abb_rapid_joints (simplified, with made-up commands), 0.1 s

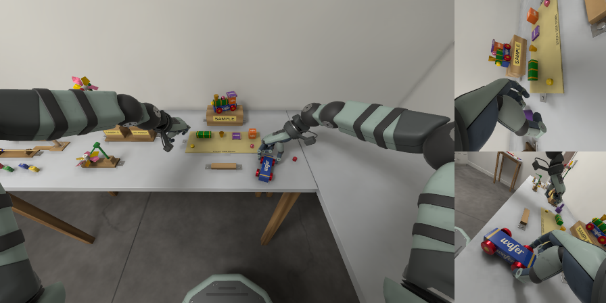R joints 124 32 37 82 11 -57 -74, 517 -145 22, -32 11 -94, 32 95 0, 28, tips 13 10 105, 13 65 105, 6 37 54, -9 35 48. L joints 140 24 28 98 22 -6 -62, 601 184 48, 21 26 -94, -76 65 1, 22, tips 14 -15 90, 13 -64 91, 5 -37 62, -8 -34 55. Torso joints 540. Base. Head 0 47. Camera 135 -1 473, 68 0 -73, 0 -100 0
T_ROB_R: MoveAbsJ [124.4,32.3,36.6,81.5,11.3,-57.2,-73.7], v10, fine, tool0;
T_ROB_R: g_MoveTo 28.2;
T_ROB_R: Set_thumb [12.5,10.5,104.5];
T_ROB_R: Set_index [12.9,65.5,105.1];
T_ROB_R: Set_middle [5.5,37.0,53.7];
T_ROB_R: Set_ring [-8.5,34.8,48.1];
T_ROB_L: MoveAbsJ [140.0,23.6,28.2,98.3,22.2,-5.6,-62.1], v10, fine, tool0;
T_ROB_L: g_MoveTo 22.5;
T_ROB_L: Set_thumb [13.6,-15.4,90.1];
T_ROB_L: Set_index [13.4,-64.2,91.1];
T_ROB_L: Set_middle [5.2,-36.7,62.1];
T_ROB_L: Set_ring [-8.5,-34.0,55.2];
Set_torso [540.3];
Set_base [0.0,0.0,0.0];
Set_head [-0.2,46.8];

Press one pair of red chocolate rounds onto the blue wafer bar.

T_ROB_R: g_MoveTo 13.1;
T_ROB_R: Set_thumb [13.1,26.6,102.4];
T_ROB_R: Set_index [14.2,50.5,102.6];
T_ROB_R: Set_middle [5.5,37.4,53.1];
T_ROB_R: Set_ring [-8.5,35.9,46.8];
T_ROB_L: g_MoveTo 22.4;
T_ROB_L: Set_thumb [13.5,-15.0,89.9];
T_ROB_L: Set_index [13.3,-64.1,91.0];
T_ROB_L: Set_middle [5.2,-36.7,62.2];
T_ROB_L: Set_ring [-8.7,-34.0,54.5];
